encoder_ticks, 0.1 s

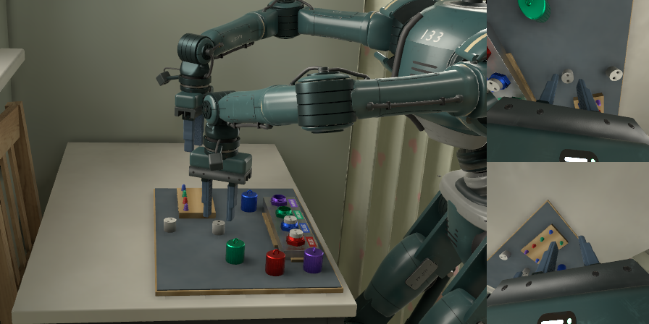R joints 91 42 -99 87 -89 82 -110, 518 -226 119, -1 0 -100, -43 -90 0, 40. L joints 87 11 -105 79 -90 74 -47, 482 8 56, 0 0 -100, 90 -43 0, 36. Torso joints 353. Base. Camera 625 1305 622, -13 -93 -33, -99 12 5
3084,2522,921,3033,1041,2981,801,40,3038,2172,850,2945,1028,2889,1510,36,353,0,0,2048

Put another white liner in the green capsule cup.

3084,2522,921,3033,1041,2982,801,40,3034,2171,848,2942,1025,2885,1509,36,353,0,0,2048
